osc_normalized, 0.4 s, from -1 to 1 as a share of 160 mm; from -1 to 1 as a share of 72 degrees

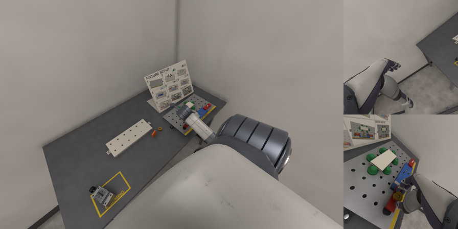R 360 -485 65, 0 1 -100, 8 -100 -1, 20, tips 11 24 124, 24 60 125, 6 59 125, -10 42 56, -22 42 51. L 330 511 485, 0 0 -100, -100 0 0, 96, tips 15 12 123, 21 -106 124, 4 -106 125, -13 -107 122, -28 -104 102. Base. Head -45 50. Camera 102 -54 720, 46 -45 -77, -71 -71 0

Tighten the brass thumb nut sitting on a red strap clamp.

[0.003, 0.005, 0.011, -0.002, 0.002, -0.060, 0.42, -0.046, -0.128, 0.019, 0.007, 0.069, 0.012, 0.001, 0.067, 0.014, -0.001, -0.015, 0.004, 0.000, 0.000, 0.000, 0.000, 0.000, 0.000, 0.000, 0.000, 0.000, -1.00, 0.000, 0.000, 0.000, 0.000, 0.000, 0.000, 0.000, 0.000, 0.000, 0.000, 0.000, 0.000, 0.000, 0.000, 0.000, 0.000, 0.000, 0.000, 0.000, 0.000]
